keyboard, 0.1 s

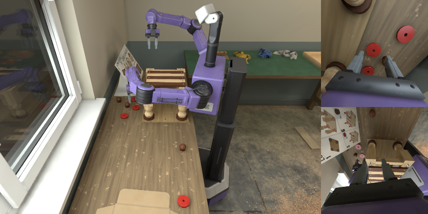R -58 543 1458, 1 95 -32, 98 6 21, 40. L -182 826 1195, 0 100 0, -97 0 -26, 61. Base. Camera 897, 0 60 80, 100 0 0

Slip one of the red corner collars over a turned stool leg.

-
